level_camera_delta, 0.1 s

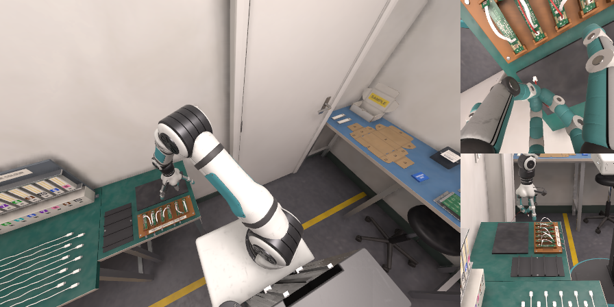R -306 831 440, -1 100 2, -51 -2 86, 0, tips 0 -6 142, 90 -29 145, 6 6 143, -6 5 143, -90 -29 145. Base. Camera 1731, 0 77 63, 100 0 0

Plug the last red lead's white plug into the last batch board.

R504484495499457499500t500501499i500499500m497499498r503499499l500500500
